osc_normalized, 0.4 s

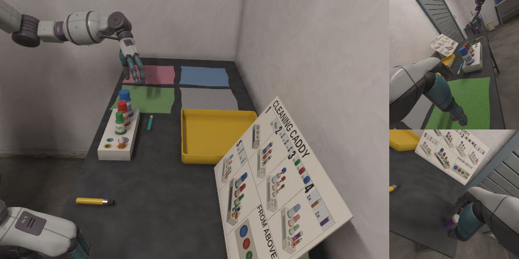R 666 -537 69, 1 1 -100, 100 -1 1, 45, tips 21 25 153, 30 90 154, 5 91 155. L 684 320 97, 14 -22 -97, -48 84 -26, 119, tips 21 14 152, 30 -130 154, 6 -130 154. Base. Camera 881 -876 611, 6 84 -54, 100 -3 6

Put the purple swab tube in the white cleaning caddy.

[0.008, 0.004, -0.001, 0.000, 0.000, 0.000, 0.49, 0.000, 0.038, 0.000, 0.000, -0.035, 0.000, 0.000, -0.044, 0.000, 0.000, 0.000, 0.000, 0.000, 0.000, 0.000, -1.00, 0.000, 0.000, 0.000, 0.000, 0.000, 0.000, 0.000, 0.000, 0.000, 0.000, 0.000, 0.000]
